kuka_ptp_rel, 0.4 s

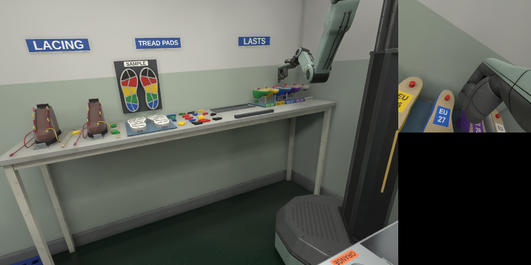R joints 78 27 90 23 -70 -19, 326 -652 979, 23 -16 -96, 53 -80 27, 0, tips 27 52 97, 23 57 149, 8 52 90, -13 49 80. Torso joints 671. Base. Camera 292 1085 1111, 38 -87 -31, -92 -38 -7

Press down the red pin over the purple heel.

PTP_REL {A1 3.61, A2 3.40, A3 -5.02, A4 -1.00, A5 2.05, A6 0.65}
